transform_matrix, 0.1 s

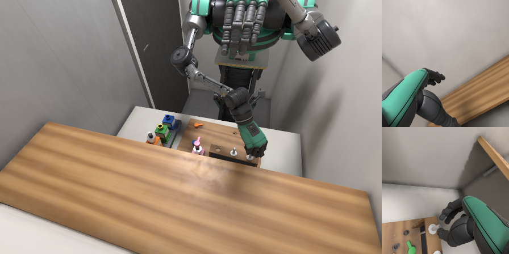R 566 116 223, -1 0 -100, 64 77 -1, 15, tips 15 32 124, 24 62 125, 6 62 125, -10 40 66, -22 39 60. L 582 1 624, 50 0 -87, -87 0 -50, 96, tips 15 12 123, 21 -106 124, 4 -106 125, -13 -107 122, -28 -104 102. Base. Camera 980 46 855, -57 -23 -78, -28 96 -8
right matrix: -0.766 0.643 -0.006 0.566 0.643 0.766 -0.003 0.116 0.003 -0.006 -1.000 0.223; gripper: 0.015; thumb: 0.015 0.032 0.124; index: 0.024 0.062 0.125; middle: 0.006 0.062 0.125; ring: -0.010 0.040 0.066; little: -0.022 0.039 0.060
left matrix: 0.004 -0.869 0.495 0.582 -1.000 -0.004 0.002 0.001 0.000 -0.495 -0.869 0.624; gripper: 0.096; thumb: 0.015 0.012 0.123; index: 0.021 -0.106 0.124; middle: 0.004 -0.106 0.125; ring: -0.013 -0.107 0.122; little: -0.028 -0.104 0.102
base: 0.000 0.000 0.000

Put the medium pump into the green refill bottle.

right matrix: -0.766 0.643 -0.005 0.566 0.643 0.766 -0.002 0.116 0.003 -0.005 -1.000 0.219; index: 0.023 0.062 0.125; middle: 0.007 0.062 0.125; little: -0.021 0.039 0.060
left matrix: 0.004 -0.869 0.495 0.582 -1.000 -0.004 0.002 0.002 0.000 -0.495 -0.869 0.624
